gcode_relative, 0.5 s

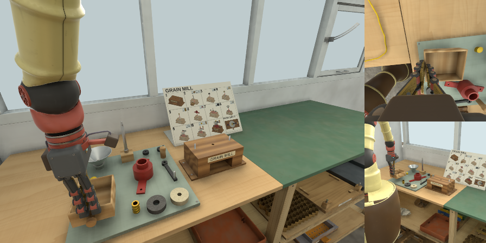R 605 125 90, 0 -1 -100, 91 -41 0, 4. Base. Camera 231 163 428, 68 -63 -38, -69 -73 -2

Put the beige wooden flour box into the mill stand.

G91 G1 X-49.7 Y-94.6 Z62.7 A0.2 B0.2 C0.8 S0.0
